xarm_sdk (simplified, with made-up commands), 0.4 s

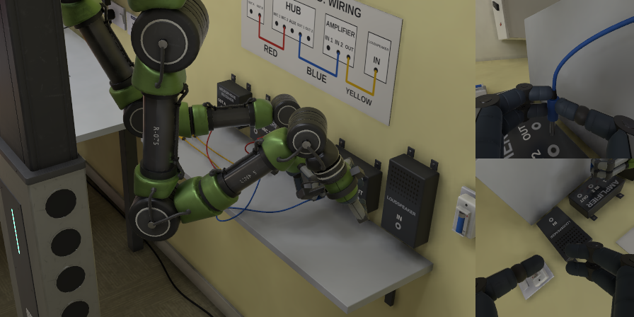R 410 -394 258, 72 22 -66, 23 82 53, 23, tips 0 -21 129, 12 19 131, -12 19 131. L 515 -156 76, -2 -80 -60, 9 59 -80, 3, tips 0 9 124, 12 -10 130, -12 -13 131. Base. Camera -520 -1276 1070, 50 71 -50, 82 -57 1
right.set_servo_cartesian([409.8, -393.7, 258.3, 141.1, 32.5, 140.8])
right.set_gripper_position(156)
right.move_thumb(0.0, -20.7, 129.2)
right.move_index(11.5, 19.5, 130.5)
right.move_middle(-11.5, 19.5, 130.5)
left.set_servo_cartesian([515.1, -156.3, 75.5, -126.8, 3.6, 176.1])
left.set_gripper_position(21)
left.move_thumb(0.0, 8.6, 123.9)
left.move_index(11.5, -10.5, 130.0)
left.move_middle(-11.5, -12.6, 130.8)
base.move(0.0, 0.0, 0.0)

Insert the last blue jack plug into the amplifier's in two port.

right.set_servo_cartesian([409.8, -393.8, 258.3, 141.1, 32.5, 140.7])
right.set_gripper_position(157)
right.move_thumb(0.0, -20.9, 129.3)
right.move_index(11.5, 19.8, 130.7)
right.move_middle(-11.5, 19.8, 130.7)
left.set_servo_cartesian([531.1, -158.8, 74.3, -125.7, 2.7, 178.2])
left.set_gripper_position(0)
left.move_thumb(0.0, -9.0, 110.5)
left.move_index(11.5, 8.7, 117.5)
left.move_middle(-11.5, 7.9, 117.2)
base.move(0.2, 0.0, 0.0)
